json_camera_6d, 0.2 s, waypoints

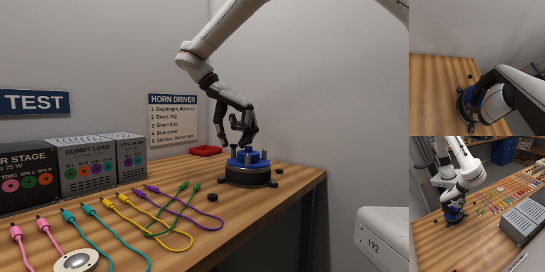R 95 18 736, 0 99 15, 100 1 -1, 32, tips 21 40 177, 34 93 178, 9 93 178, -14 57 93, -31 56 83. Base. Camera 1038, 0 -99 -14
{"arm": {"position": [0.095, 0.018, 0.736], "rotation": [0.014, -0.150, 0.989, 1.000, 0.005, -0.014], "gripper": 0.032, "thumb": [0.021, 0.040, 0.177], "index": [0.034, 0.093, 0.178], "middle": [0.009, 0.093, 0.178], "ring": [-0.014, 0.057, 0.093], "little": [-0.031, 0.056, 0.083]}, "base": [0.000, 0.000, 0.000]}

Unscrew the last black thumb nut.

{"arm": {"position": [0.095, 0.020, 0.736], "rotation": [0.497, -0.117, 0.860, 0.868, 0.068, -0.493], "gripper": 0.032, "thumb": [0.021, 0.040, 0.177], "index": [0.034, 0.093, 0.178], "middle": [0.009, 0.093, 0.178], "ring": [-0.014, 0.057, 0.094], "little": [-0.030, 0.055, 0.084]}, "base": [0.000, 0.000, 0.000]}
